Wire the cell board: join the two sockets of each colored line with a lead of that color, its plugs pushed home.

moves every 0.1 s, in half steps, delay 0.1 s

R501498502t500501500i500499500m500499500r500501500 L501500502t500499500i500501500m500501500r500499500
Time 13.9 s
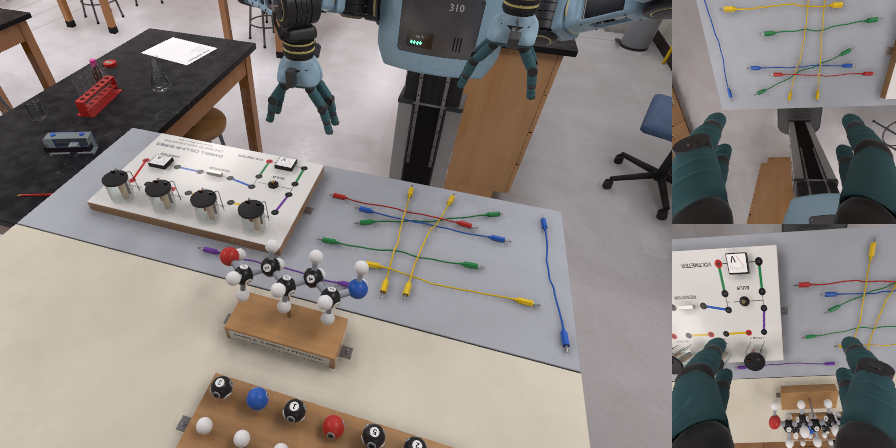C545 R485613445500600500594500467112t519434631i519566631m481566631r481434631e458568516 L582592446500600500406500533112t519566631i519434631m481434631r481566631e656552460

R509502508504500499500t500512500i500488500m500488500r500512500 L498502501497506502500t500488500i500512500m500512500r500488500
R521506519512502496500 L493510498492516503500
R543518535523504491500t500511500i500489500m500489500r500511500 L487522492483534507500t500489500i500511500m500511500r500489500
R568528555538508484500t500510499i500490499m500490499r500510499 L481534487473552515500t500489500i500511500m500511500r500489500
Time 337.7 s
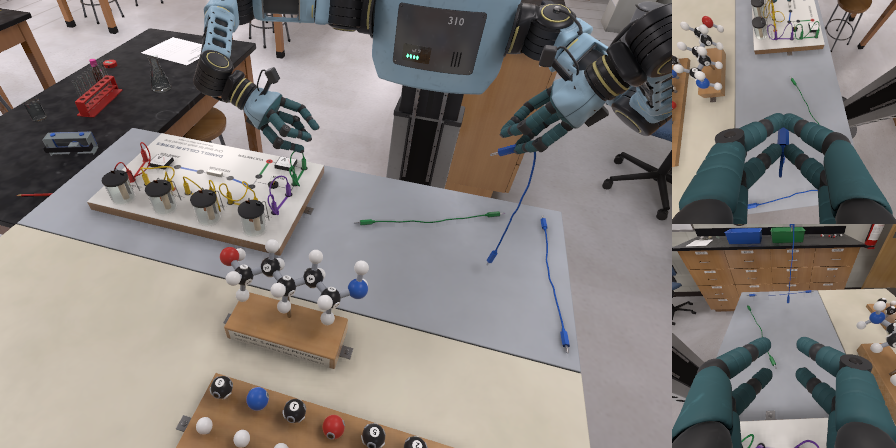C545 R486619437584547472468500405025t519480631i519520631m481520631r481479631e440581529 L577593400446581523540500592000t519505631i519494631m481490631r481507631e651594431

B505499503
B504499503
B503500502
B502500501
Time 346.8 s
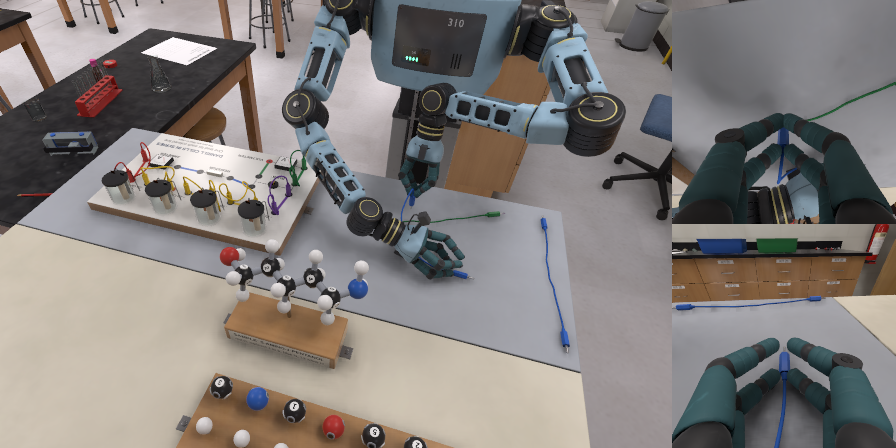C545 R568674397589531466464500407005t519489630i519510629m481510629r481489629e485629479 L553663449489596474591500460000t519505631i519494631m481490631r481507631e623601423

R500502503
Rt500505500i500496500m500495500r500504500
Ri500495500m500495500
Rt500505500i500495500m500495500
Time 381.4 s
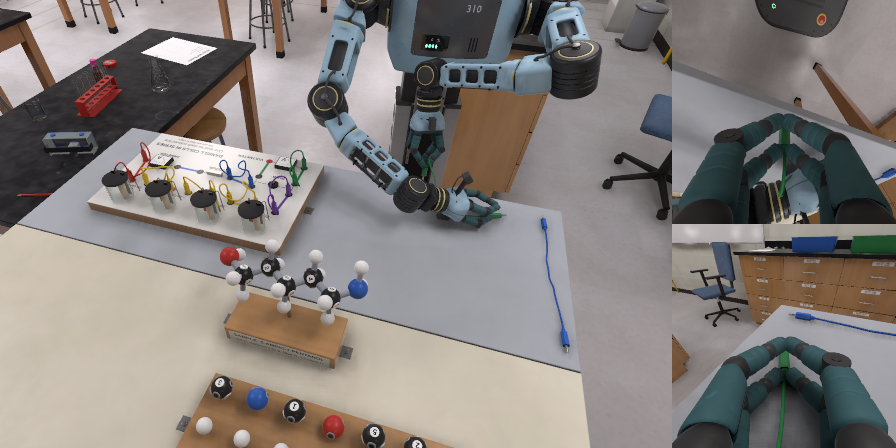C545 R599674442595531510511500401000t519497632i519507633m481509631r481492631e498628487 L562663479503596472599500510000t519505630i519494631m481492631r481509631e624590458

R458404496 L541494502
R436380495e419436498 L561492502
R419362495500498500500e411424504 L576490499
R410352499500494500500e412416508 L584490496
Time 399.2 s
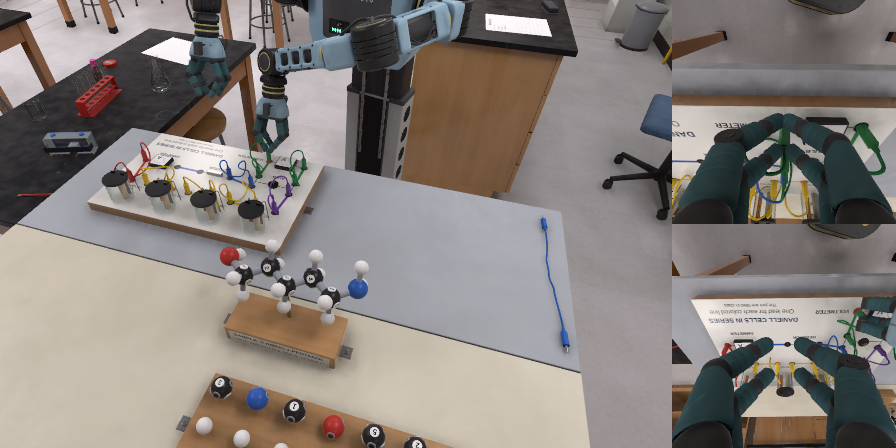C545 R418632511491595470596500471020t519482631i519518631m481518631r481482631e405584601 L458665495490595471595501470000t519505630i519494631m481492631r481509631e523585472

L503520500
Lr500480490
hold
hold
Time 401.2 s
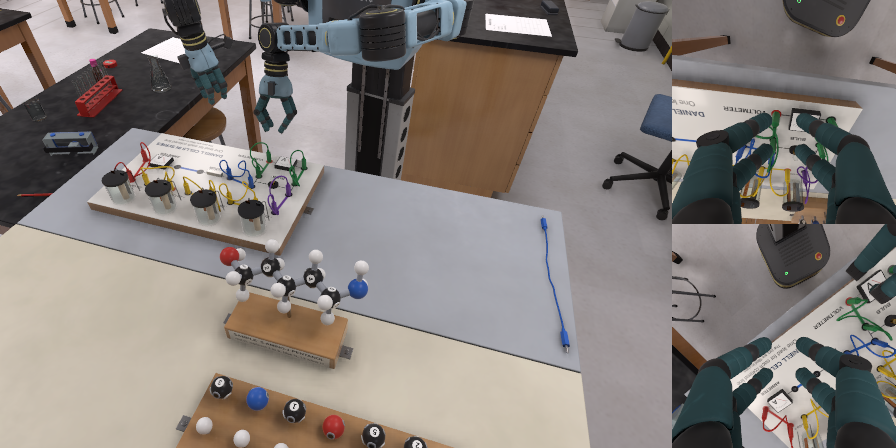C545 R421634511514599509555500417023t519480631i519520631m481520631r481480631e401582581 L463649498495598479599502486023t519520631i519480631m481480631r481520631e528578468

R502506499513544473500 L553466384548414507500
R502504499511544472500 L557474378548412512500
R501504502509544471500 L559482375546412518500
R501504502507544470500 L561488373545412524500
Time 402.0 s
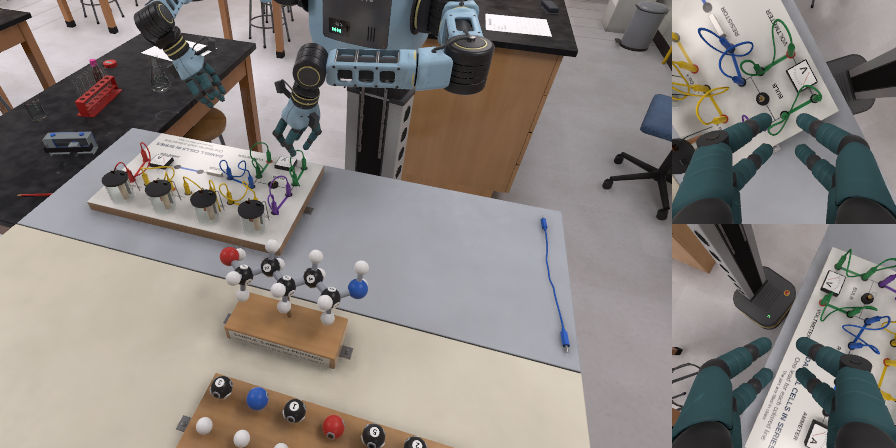C545 R422635510548588505510500401023t519480631i519520631m481520631r481480631e401585584 L479641461476595520568502573023t519520631i519480631m481480631r481520631e570586451

R496506505499544468500 L575496375520412545500
R496506505497544470500 L576496377516412548500
R496506505495542469500 L577496379510412550500
R498506507493544470500 L577496381504412549500
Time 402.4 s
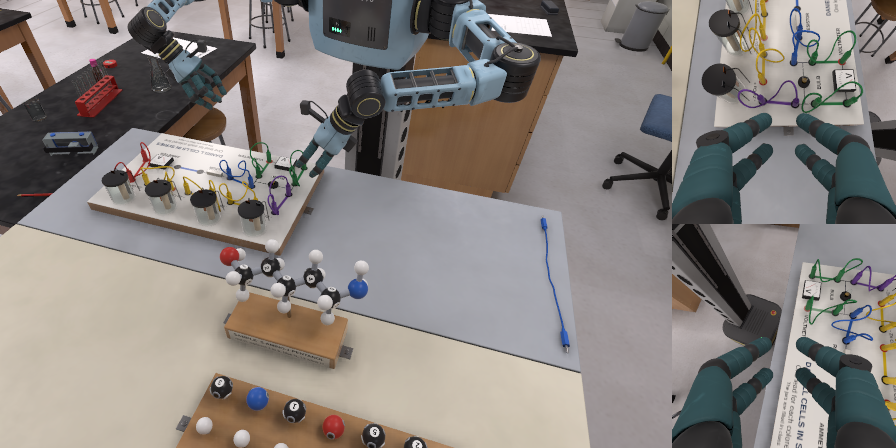C545 R421636510562578492486500401023t519480631i519520631m481520631r481480631e402586590 L490640441446583513525501597024t519520631i519480631m481480631r481520631e593591455

R498508507491544472500 L579496385497412550500
R497508510489544471500 L579498387491412549500
R496508508487542472500 L575498395484416546500
R497508510487540475500 L567498406480422544500e547528540
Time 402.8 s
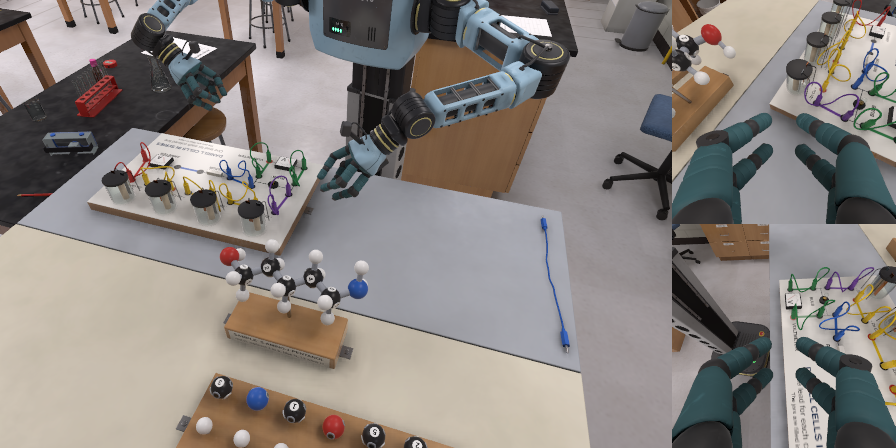C545 R421637510569567473463500407023t519480631i519520631m481520631r481480631e404587598 L501640421427565481476501597024t519520631i519480631m481480631r481520631e611592463

R496506508487534479500 L553496424480436537500e531540532
R498504507491528484500 L542498442483450530500e519548526
R499504506492522489500 L528496454484460522500e507554520
R501504504493518490500 L519496461484466519500e497582527
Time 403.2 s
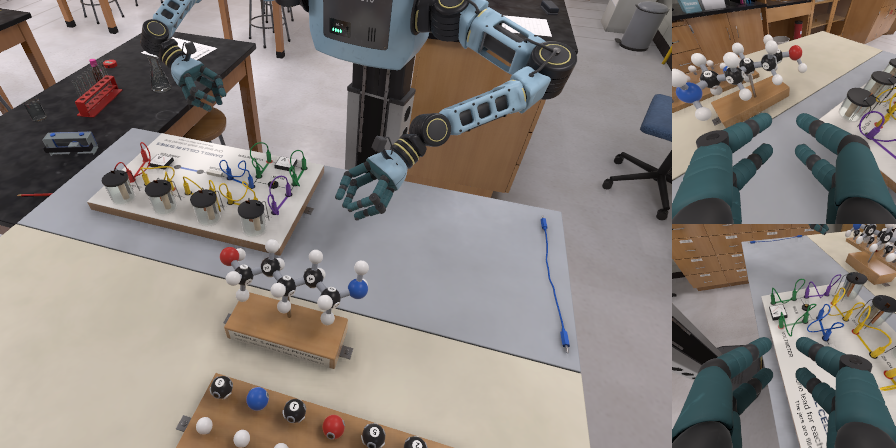C545 R420638511570556455446500416023t519480631i519520631m481520631r481480631e407586605 L511639406428547448442501581024t519520631i519480631m481480631r481520631e617597469

R499504506493516490500 L517494463485466516500e486628545
R500502507493516490500 L524496462486464515500e468668571
R499502506494514492500 L538502460487464512500e444692596
R501502504495510494500 L542508466492470509500e444654589
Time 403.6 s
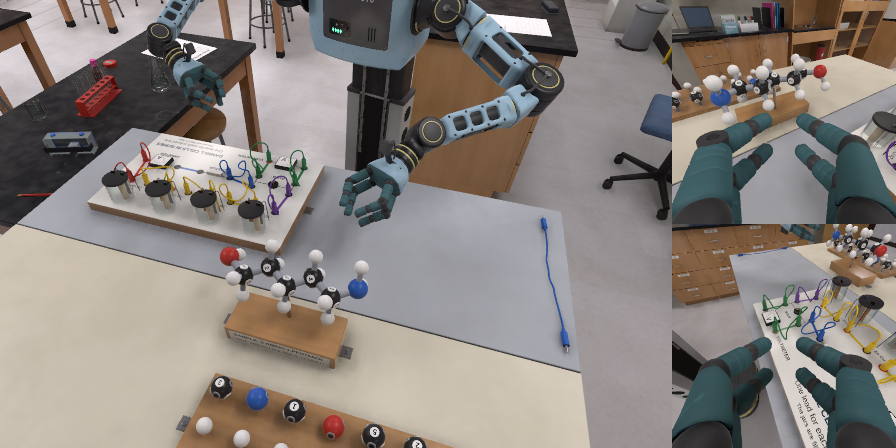C545 R420639511568550446438500422023t519480631i519520631m481520631r481480631e408586609 L512638401434535434429500571024t519520631i519480631m481480631r481520631e616612474

L538512477495478504500
hold
hold
hold
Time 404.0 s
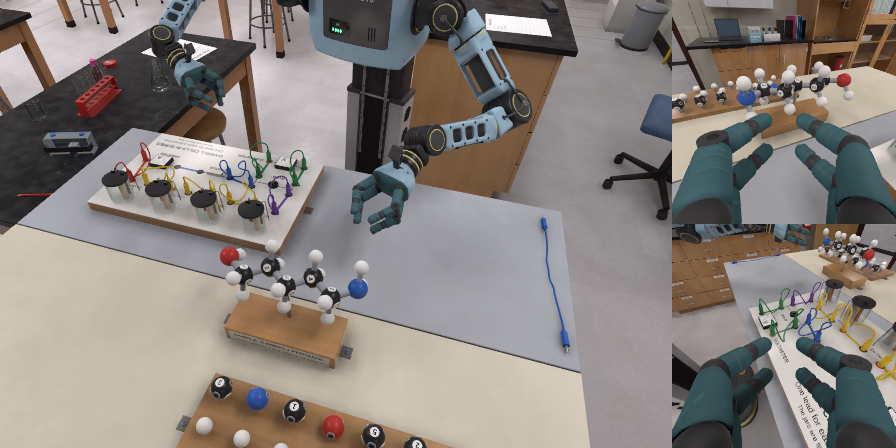C545 R420639512567547442434500425023t519480631i519520631m481520631r481480631e409585610 L518638396442531425421500561024t519520631i519480631m481480631r481520631e609631485

hold
hold
hold
B502502503
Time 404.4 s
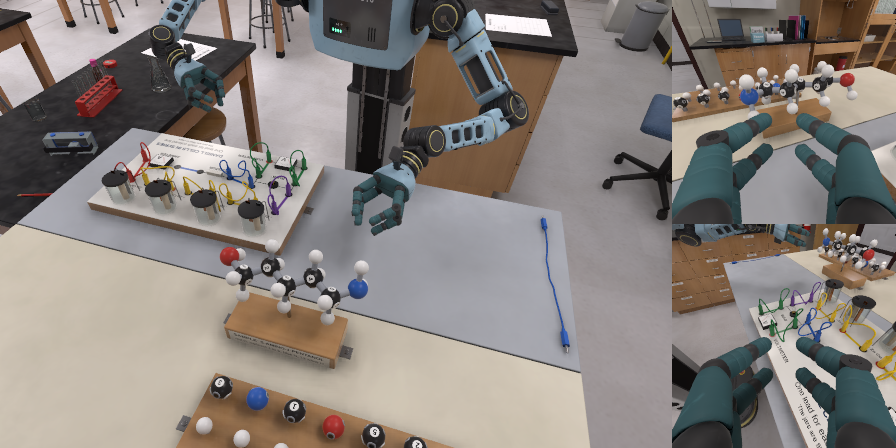C545 R420639511567547442434500425023t519480631i519520631m481520631r481480631e409585610 L518639396443531424420500560024t519520631i519480631m481480631r481520631e609632485

L501500502 B508509513
B516520528
B524530543
B531539555
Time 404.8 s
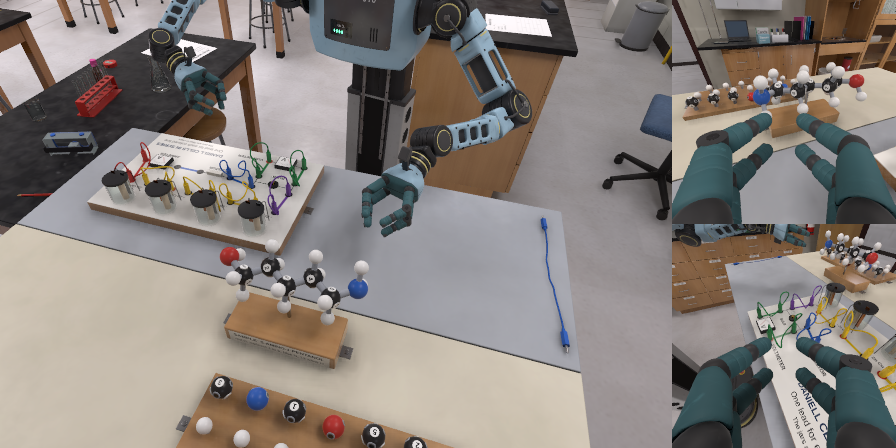C545 R423639504569546444437500422023t519480631i519520631m481520631r481480631e409586600 L525638392446530421418501557024t519520631i519480631m481480631r481520631e613632484

B535546563
B537549568
B537549568
B536546565
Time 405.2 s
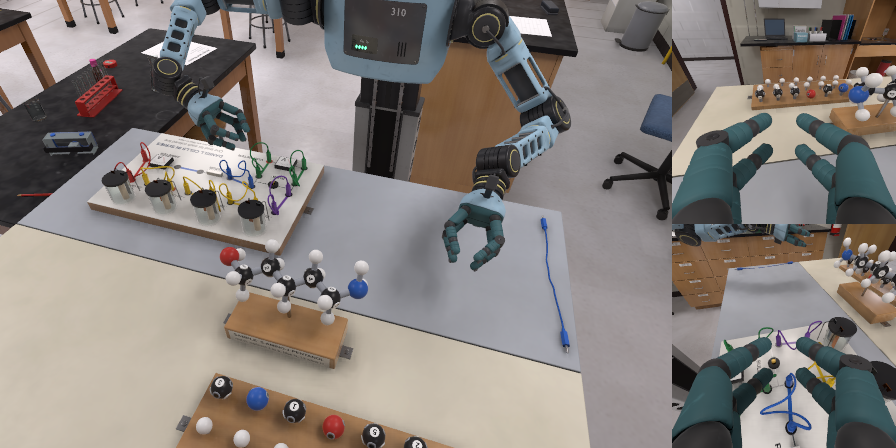C545 R447639462578547458452500412023t519480631i519520631m481520631r481480631e414586557 L568639371461531413409500541024t519520631i519480631m481480631r481520631e636632479

B532541557
B526533546
R498498507 B518523532
B509511517
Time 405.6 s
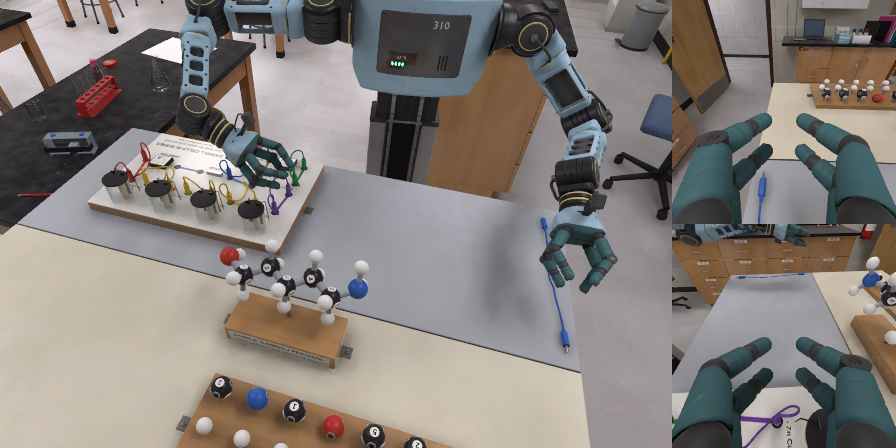C545 R476639429584547472468501405023t519480631i519520631m481520631r481480631e427585517 L610639360476531408403500525024t519520631i519480631m481480631r481520631e659632479

hold
hold
hold
hold
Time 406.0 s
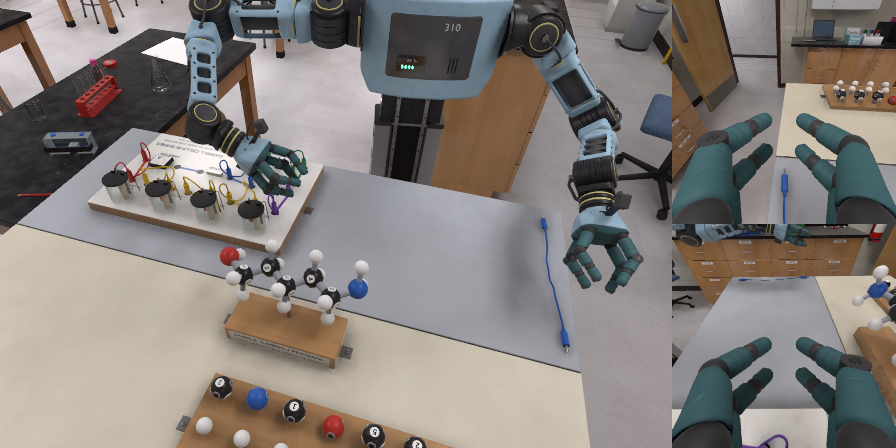C545 R480639426585547474471500404023t519480631i519520631m481520631r481480631e430585511 L617638360479530407402500522024t519520631i519480631m481480631r481520631e663632479

hold
hold
hold
hold
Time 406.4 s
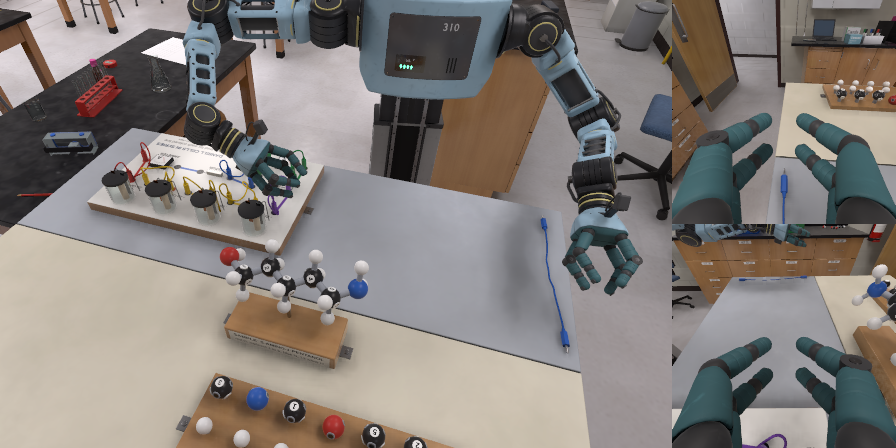C545 R480639425584547475471500404023t519480631i519520631m481520631r481480631e429585510 L617639359479531407402500522024t519520631i519480631m481480631r481520631e662632479

hold
hold
hold
hold
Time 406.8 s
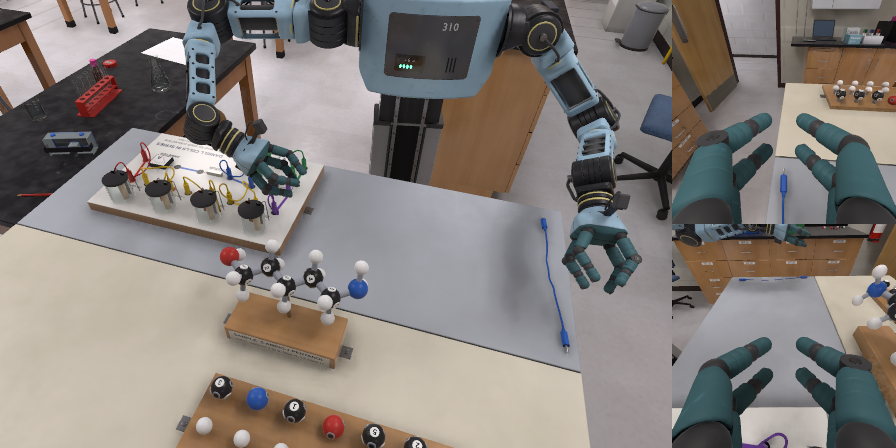C545 R480639425585547475471500404023t519480631i519520631m481520631r481480631e429585511 L617639360479531407402500522024t519520631i519480631m481480631r481520631e662632479

hold
L500516503e480520507
L500540503e465538516
L498578504e443556527
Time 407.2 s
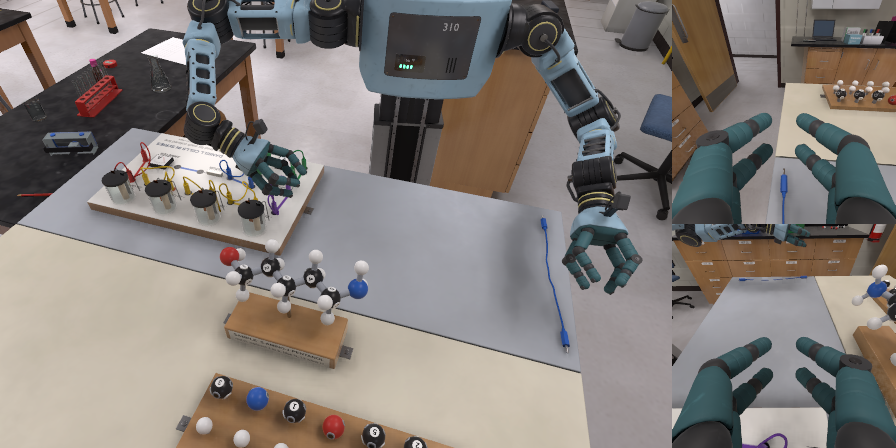C545 R480639425585547475471500404023t519480631i519520631m481520631r481480631e429585511 L617639360479531407402500522024t519520631i519480631m481480631r481520631e662633479

L496608505e432560533
L498622507500500500500e434554531
L498620507e441542524
L499596506e455530516
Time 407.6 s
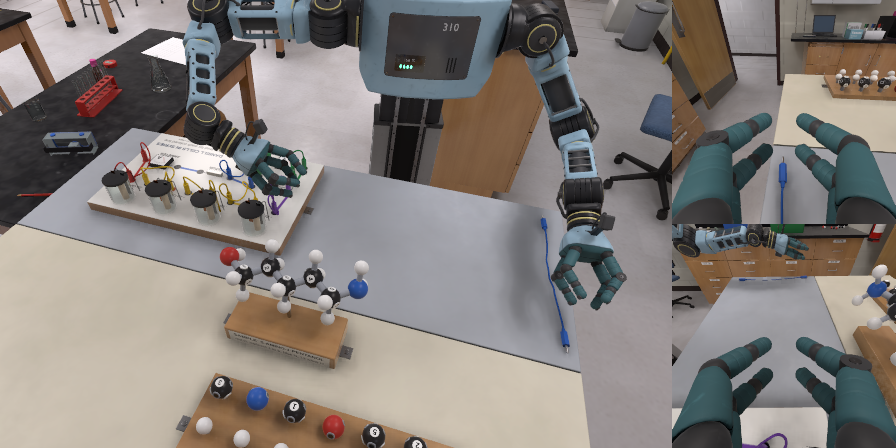C545 R480639425584547475471500404023t519480631i519520631m481520631r481480631e429585511 L616653360479530407403500522024t519520631i519480631m481480631r481520631e653641483

L499566506e467520509
L501538504e481512504
Le490506500
hold
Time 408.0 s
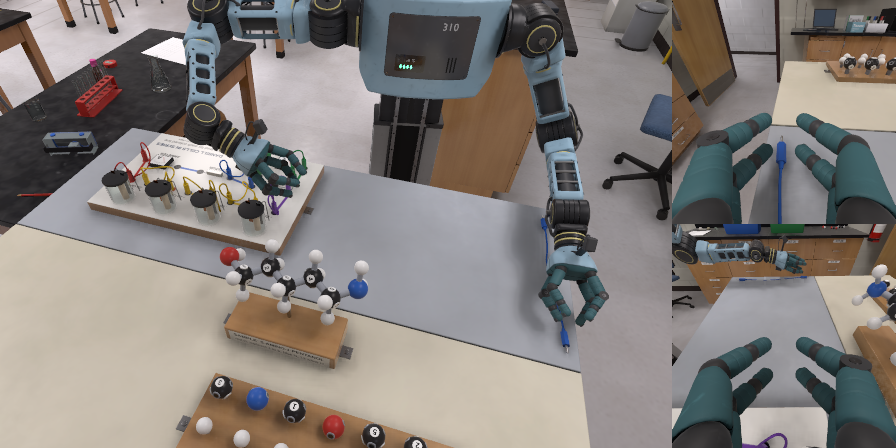C545 R480639425584547475471500404023t519480631i519520631m481520631r481480631e429586511 L616666360479530407403500522024t519520631i519480631m481480631r481520631e647645486

hold
hold
L503508500t500495500i500505500m500505500r500496500e494502499
L506518501e489504498
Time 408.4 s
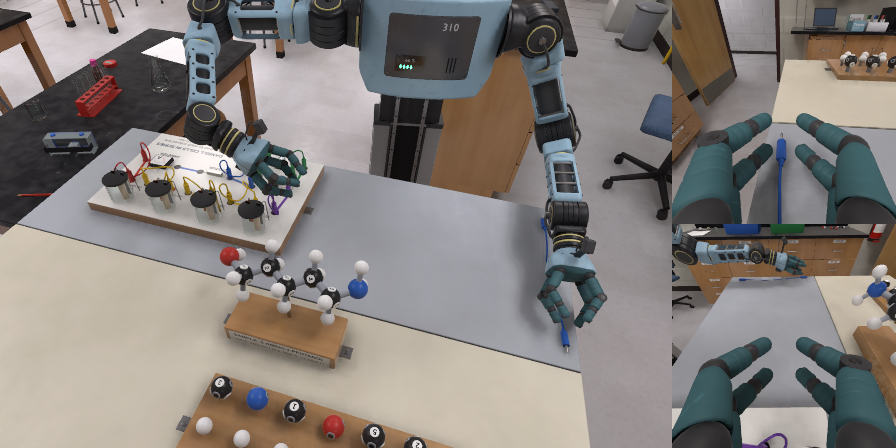C545 R480639425585547475471500404023t519480631i519520631m481520631r481480631e429586511 L616667361479531407403500522023t519520631i519480631m481480631r481520631e646645486

L507530500r500496500e484506499
L507534500t500497499i500503499m500504499r500497499e482508499
L506534501t500493497i500510496m500510496r500491497e482508499
L503526500t500499500i500501500m500501500r500498500e484508499
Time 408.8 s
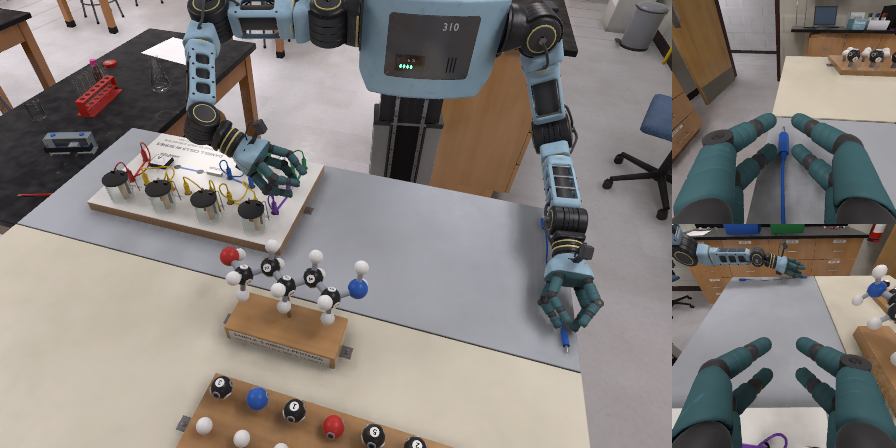C545 R480639425585547475471500404023t519480631i519520631m481520631r481480631e429585511 L617672360479530407403500522013t519514631i519485631m481486631r481516630e645646486

L501516502t500502501i500499501r500500501
Lm500496502
hold
Lt500495500i500504500m500504500r500496500
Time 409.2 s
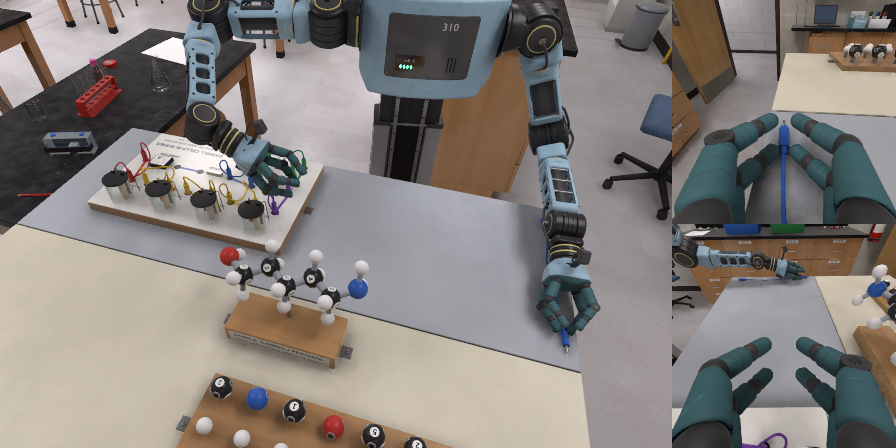C545 R480639425585547475471500404023t519480631i519520631m481520631r481480631e429586511 L617675360479531407403500522012t519514631i519486631m481487631r481514631e643647486

Li500505500
Lt500495500i500505500m500505500r500496500
Lt500495500i500505500m500505500r500496500
Lt500495500i500505500m500505500r500496500
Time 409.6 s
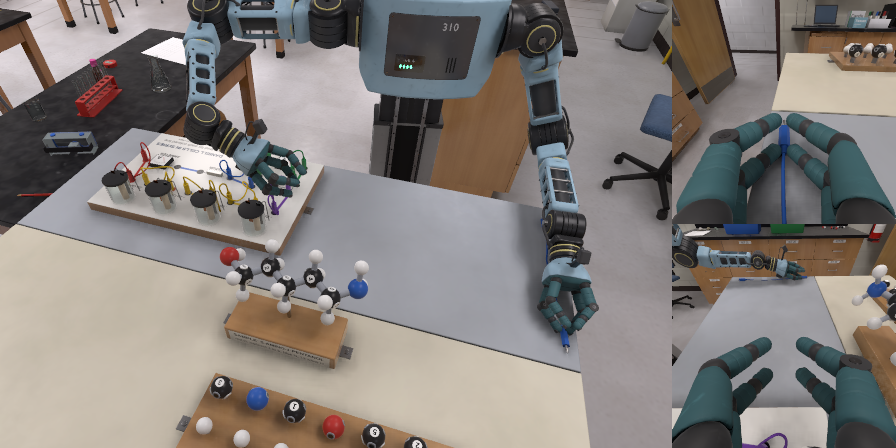C545 R480639425585547475471500404023t519480631i519520631m481520631r481480631e429586511 L617675360479531407403500522003t519509631i519491631m481490631r481511631e642647486

L501500502501500502500t500499499i500501499m500502499r500499499
Lt500497498i500505497m500507496r500493497
Lt500493496i500512494m500514493r500487494
Lt500489494i500518490m500520489r500481490
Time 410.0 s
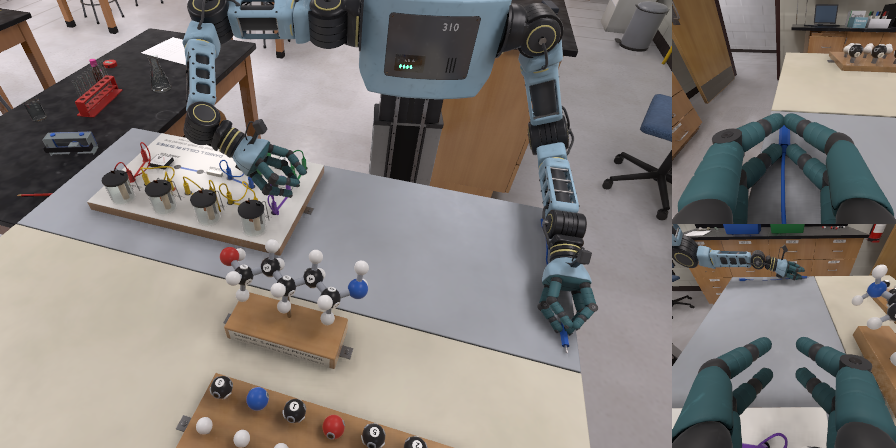C545 R480639425585547475471500404023t519480631i519520631m481520631r481480631e429586511 L617675360479531407403500522000t519507630i519493630m481491631r481510631e643647486

Lt500489495i500517491m500519490
Lr500482491
Lt500490495r500482491
hold
L501498502
L501492502
L498480504502502499500
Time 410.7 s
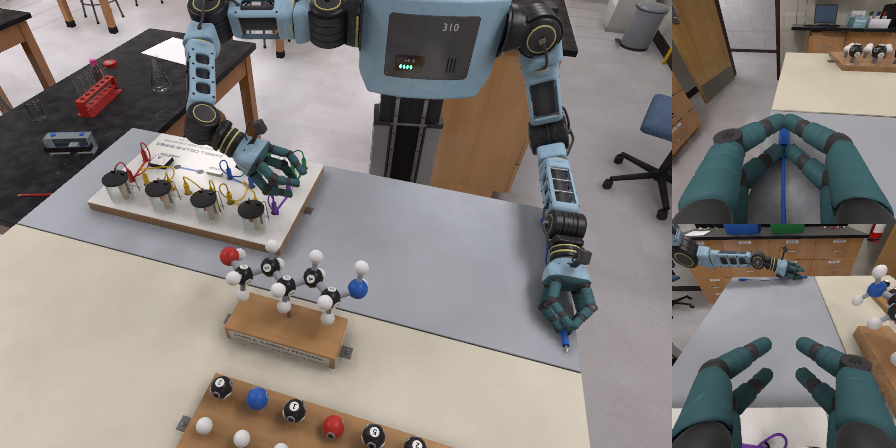C545 R480639425585547475471500404023t519480631i519520631m481520631r481480631e429586511 L617675360479531407403500522000t519505630i519495630m481492631r481509630e643647486

L486458511506508498500e508496501
L467438519510518497500e526486498
L437432529514532495500e548472487
L410438539515546494500e564460473
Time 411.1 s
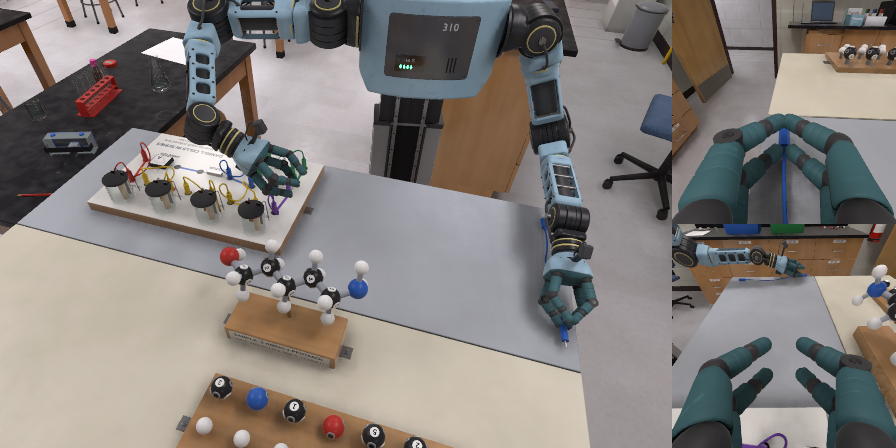C545 R480639425585547475471500404023t519480631i519520631m481520631r481480631e429585511 L615670361476534409403500526000t519505630i519495630m481492631r481509630e644647486

L389456545514554495500
L378476550509558496500
L371488550506560498500
L369496552504560499500
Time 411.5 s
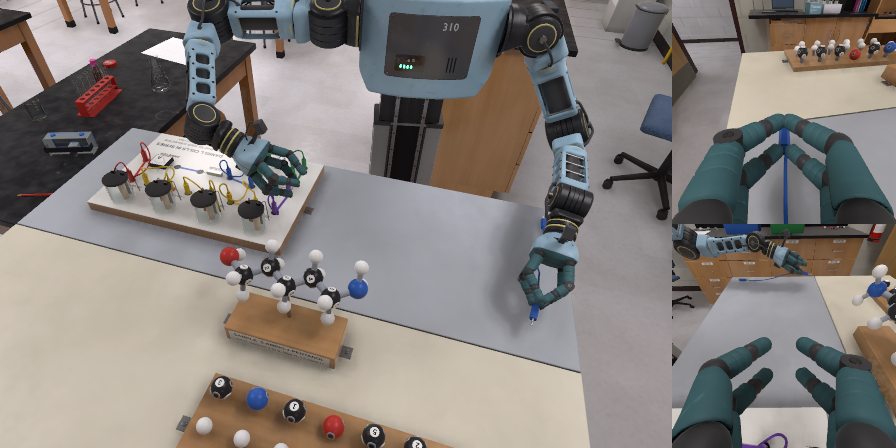C545 R480639425585547475471500404023t519480631i519520631m481520631r481480631e429585511 L598662367455541420413500549000t519505630i519495630m481492631r481509630e653641482

L368498550504562499500e508472440
L370498549502560499500e491480437
L368498550502560499500e478486437
L369498552502556499500
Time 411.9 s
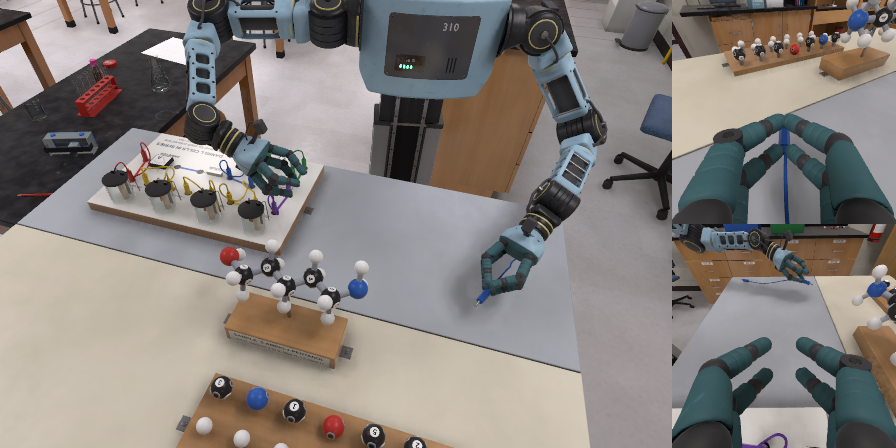C545 R480639425584547475471500404023t519480631i519520631m481520631r481480631e429585511 L577661375433543439433500574000t519505630i519495630m481492631r481509630e655636473

L370498556503552498500
L371498560502546496500
L371498565502542496500
L374498568502540496500
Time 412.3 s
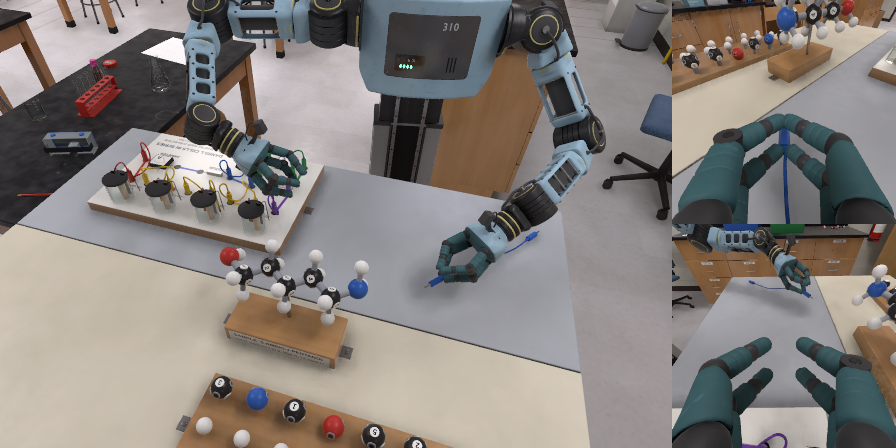C545 R480639425584547475471500404023t519480631i519520631m481520631r481480631e429585511 L556662384420545461456500590000t519505630i519495630m481492631r481509630e649636465

L375498570502538496500
L377498569500538497500
L377496569500538497500
L377496569501538494500
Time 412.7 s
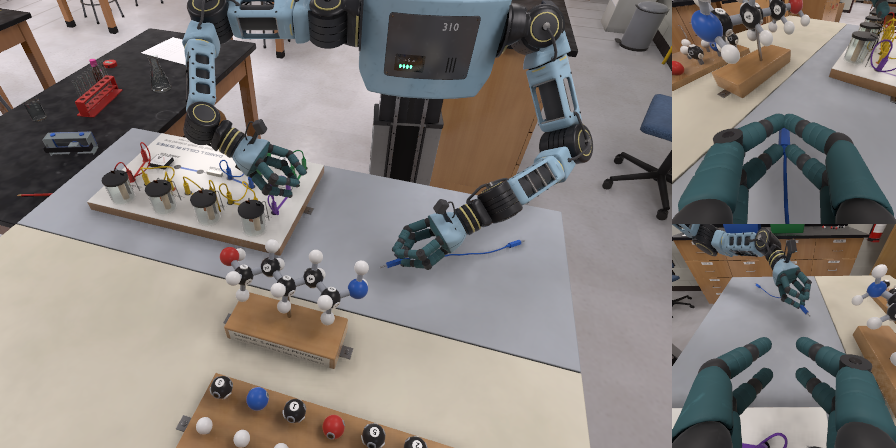C545 R480639425584547475471500404023t519480631i519520631m481520631r481480631e429585511 L535662395414547479476500597000t519505630i519495630m481492631r481509630e639638458

L384496568501538492500
L397496569501540487500
L424492569498548477500
L457490569496556464500e431460447
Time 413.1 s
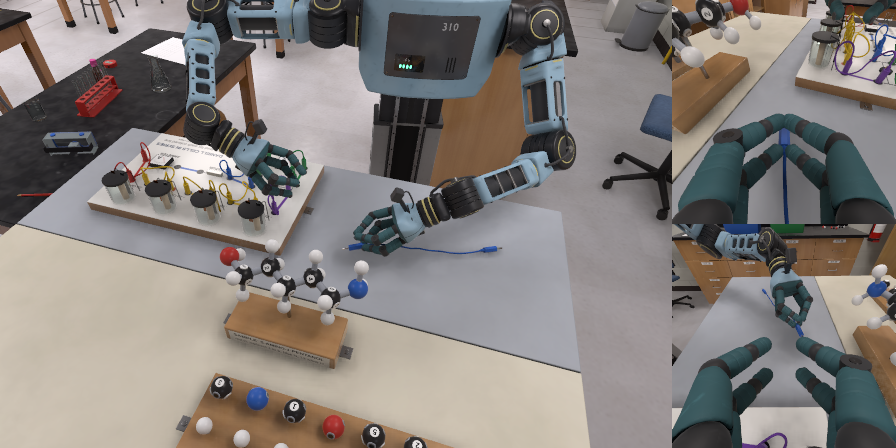C545 R480639425585547475471500404023t519480631i519520631m481520631r481480631e429585511 L516661406414550498497500600000t519505630i519495630m481492631r481509630e625637452

L491488572490564450500
L516488575485572442500
R507498502 L535490581475576439500
R516500501500498500500 L547492584471580440500
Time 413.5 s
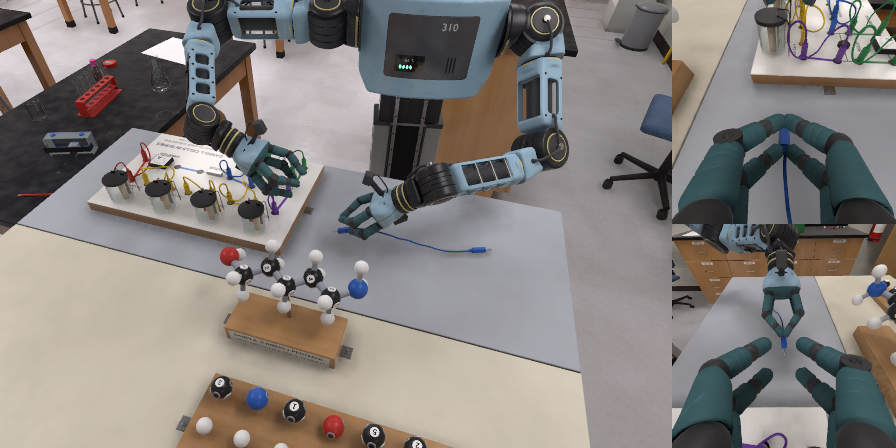C545 R480639425585547475471500404023t519480631i519520631m481520631r481480631e429586511 L511661417431569521530501595000t519505630i519495630m481492631r481509630e616630443

R542504496499494498500 L556496590464580444500
R573508488499490496500 L562500594460584450500
R613514481498484494500 L571502589459586458500
R644518476498480494500 L582502584457588465500
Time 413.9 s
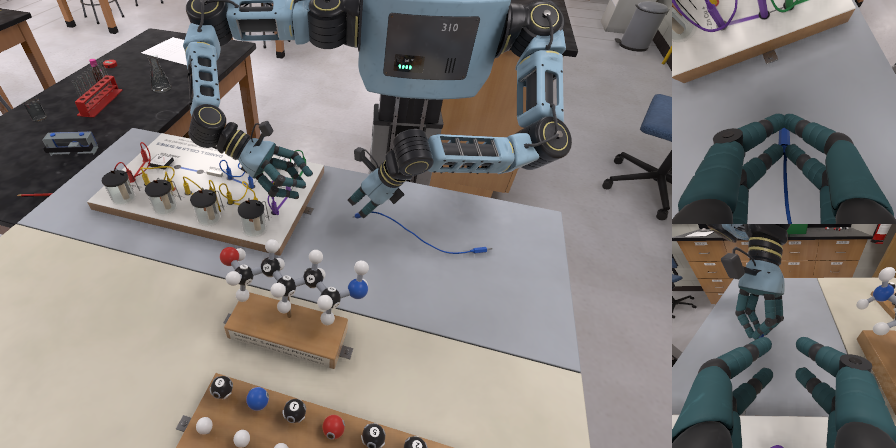C545 R485640424586546477473500404023t519480631i519520631m481520631r481480631e429586508 L519661432467590528568502574000t519505630i519495630m481492631r481509630e611621437

R664522473498478494500 L595502572458590474500e522476486
R673522472498478491500 L605502562461592481500e539476486
R676524472498478491500 L603502549468584487500e551470485
R677524474498476491500 L590502538474570492500
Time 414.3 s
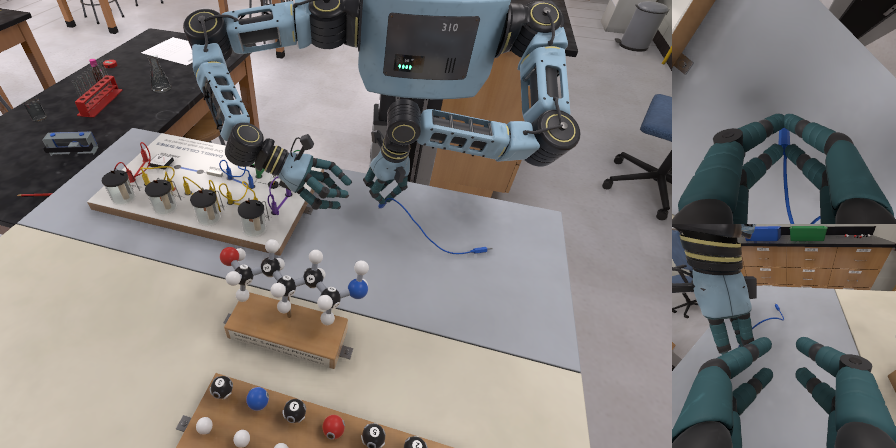C545 R508643420589543487485500401023t519480631i519520631m481520631r481480631e431592493 L533661443493599515594502533000t519505630i519495630m481492631r481509630e613616434

R676524472498476491500e564568378 L563500525484548495500
R676524472498476491500e582580382 L539500516490530497500
R677524471498478491500e599582388
R677522471498478491500
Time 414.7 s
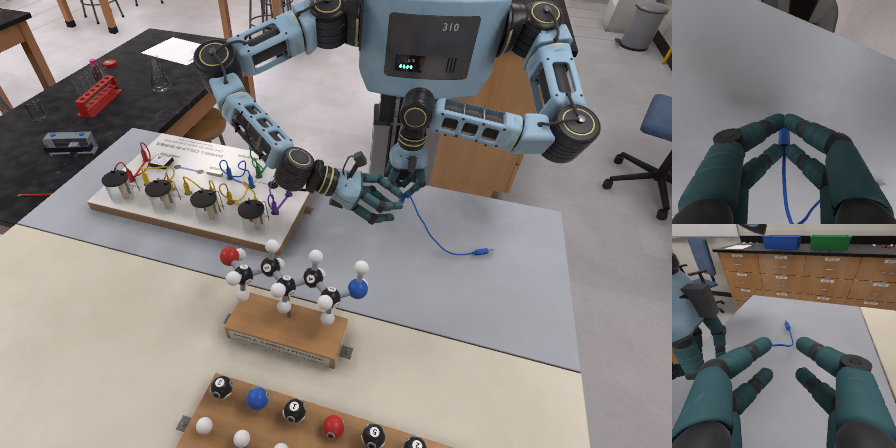C545 R536647415592538499499501400023t519480631i519520631m481520631r481480631e440601473 L545661447500600504600500502000t519505630i519495630m481492631r481509630e620612432

R677522471498478491500
R673524472500478493500
R654534476500482493500
R627548481501486494500
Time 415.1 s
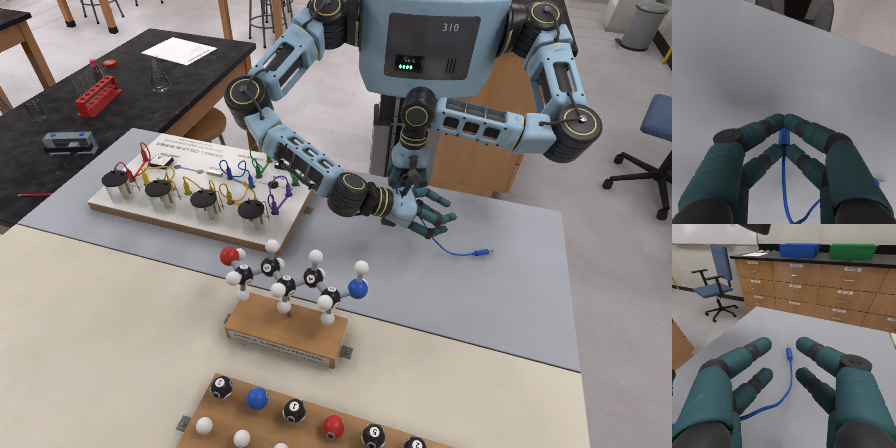C545 R563651411594533511512500401023t519480631i519520631m481520631r481480631e459613456 L545662448500600503600500499000t519505630i519495630m481492631r481509630e620612432

R585564487499492496500
R548574494499496498500
R522568499
R507554500
